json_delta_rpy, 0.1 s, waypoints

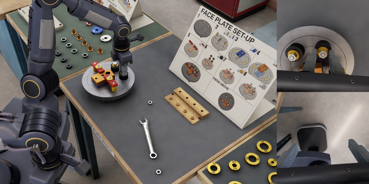R 399 -199 310, 0 0 -100, 0 -100 0, 110. L 277 477 96, 0 0 -100, 70 -72 0, 26. Base. Camera 728 -518 1046, -25 66 -70, 94 35 -1

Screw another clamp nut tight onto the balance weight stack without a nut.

{"right": {"position": {"x": 0.1, "y": 0.2, "z": 0.0}, "rotation": {"roll": 0.0, "pitch": -0.1, "yaw": 0.0}}, "left": {"position": {"x": -0.5, "y": 0.7, "z": -0.5}, "rotation": {"roll": 0.1, "pitch": -0.3, "yaw": 7.9}}, "base": {"forward": 0.3, "left": -0.3, "turn_left": 0.0}}
